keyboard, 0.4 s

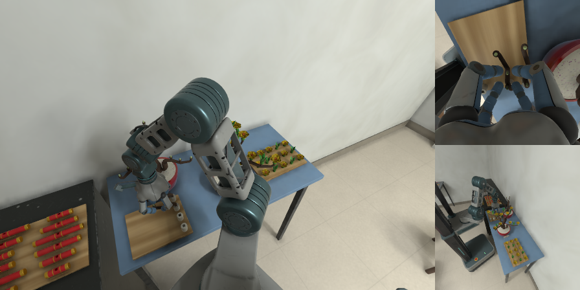R -218 694 408, 1 100 0, 53 0 85, 32, tips 0 -25 157, 25 0 158, 0 26 158, -26 0 157. Base. Head -45 44. Camera 789, 0 69 72, 100 0 0

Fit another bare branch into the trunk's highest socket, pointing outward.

> f18 e1
